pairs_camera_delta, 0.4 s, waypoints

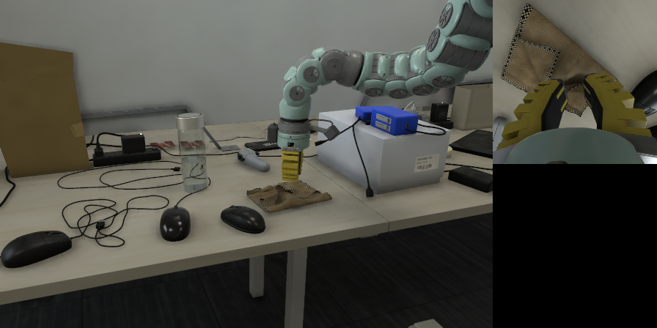R 103 19 990, 0 94 35, -26 33 -91, 20. Camera 437, 0 -94 -35

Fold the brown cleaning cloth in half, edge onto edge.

position x=-5 y=+37 z=+14 grip=-20
